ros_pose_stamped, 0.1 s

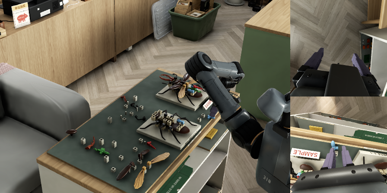R -138 -630 905, 10 -21 -97, 71 70 -8, 23. L 462 -37 707, 0 0 -100, 0 -100 0, 94. Base. Camera 1135 634 2110, -47 -70 -54, -84 55 2
right_pose: {position: {x: -0.1377, y: -0.6297, z: 0.9051}, orientation: {x: 0.381, y: 0.917, z: -0.080, w: 0.090}}
right_gripper: {position: 0.0230}
left_pose: {position: {x: 0.4619, y: -0.0369, z: 0.7069}, orientation: {x: 1.000, y: 0.000, z: 0.000, w: 0.000}}
left_gripper: {position: 0.0940}
base: {forward: 0.0000, left: 0.0000, turn_left: 0.000}

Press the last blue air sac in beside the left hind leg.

right_pose: {position: {x: -0.1619, y: -0.6302, z: 0.8971}, orientation: {x: 0.468, y: 0.874, z: -0.088, w: 0.098}}
left_pose: {position: {x: 0.4618, y: -0.0368, z: 0.7067}, orientation: {x: 1.000, y: 0.000, z: 0.000, w: 0.000}}
base: {forward: 0.0000, left: 0.0001, turn_left: 0.000}
